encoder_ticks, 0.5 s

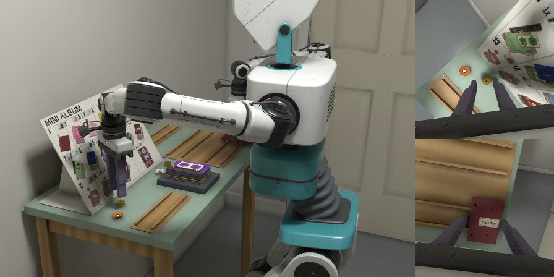R joints 79 96 -88 127 85 -83 36, 304 -414 10, 0 0 -100, -8 -100 0, 90. L joints 111 38 -120 95 -74 72 -75, 492 207 45, 0 0 -100, 82 -58 0, 41. Torso joints 295. Base. Camera -188 1409 728, 30 -88 -36, -95 -32 0
2952,3135,1046,3492,3019,1109,2460,90,3309,2475,681,3123,1206,2870,1191,41,295,0,0,2048

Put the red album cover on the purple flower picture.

2960,3138,1061,3494,3033,1090,2458,73,3310,2475,681,3124,1206,2870,1191,41,295,0,0,2048
